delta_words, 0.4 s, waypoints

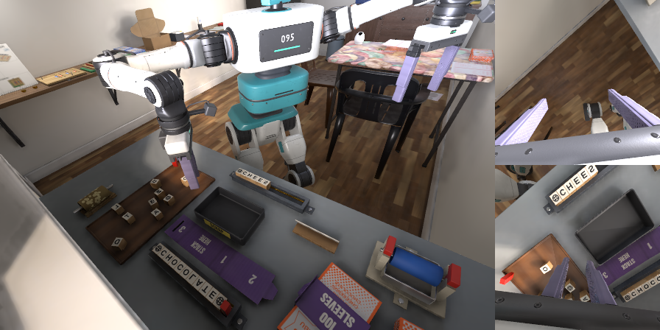R -183 429 447, 1 100 0, 16 0 -99, 36. L 460 298 619, 0 100 0, -92 0 -39, 128. Camera 526, -5 66 75, 100 8 0

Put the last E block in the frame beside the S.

R left 124 down 27 near 17 ccw 29 L right 0 tipaway 0
